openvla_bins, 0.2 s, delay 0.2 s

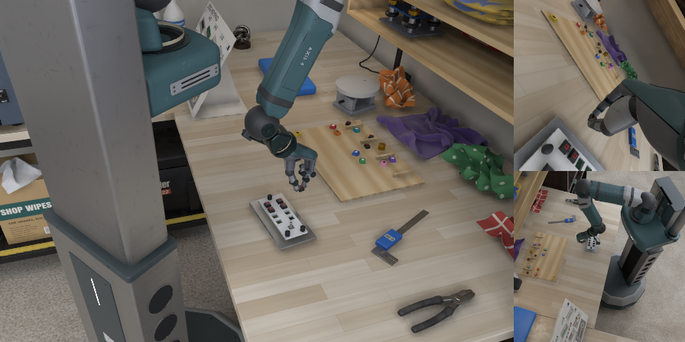R 112 34 1136, 6 87 50, 85 -31 43, 2, tips 16 34 124, 17 56 126, 7 45 62. Base. Camera 761, 2 -81 -59

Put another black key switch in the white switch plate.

121 139 124 128 134 132 0 128 128 128 128 128 128 128 128 128 128 128 128
